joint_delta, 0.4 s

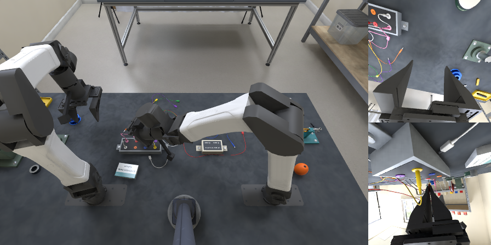R joints 68 21 113 -11 90 -1, 250 175 54, 31 78 -55, -93 36 -2, 4. L joints -14 4 102 74 87 -12, 298 361 114, 0 -5 -100, -4 100 -5, 75. Head 0 54. Camera -87 0 635, 58 0 -81, 0 -100 0

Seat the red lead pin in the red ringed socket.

R500508500487500499496 E500500
